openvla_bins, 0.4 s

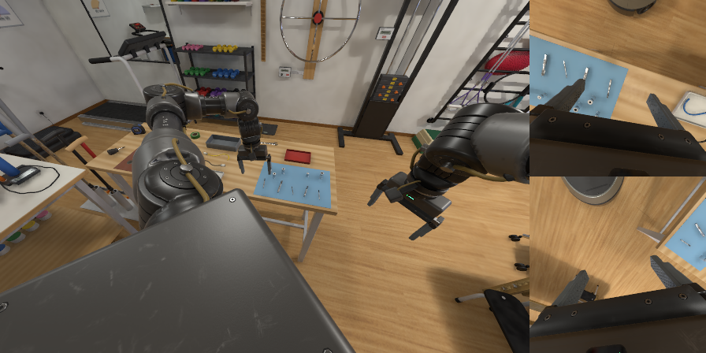R 344 111 477, 0 69 72, -53 -61 59, 110. L -38 -25 779, 9 75 65, -98 -3 17, 110. Camera 683, 0 -69 -72

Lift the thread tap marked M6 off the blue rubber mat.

128 128 128 128 128 128 255 143 118 130 135 120 136 255
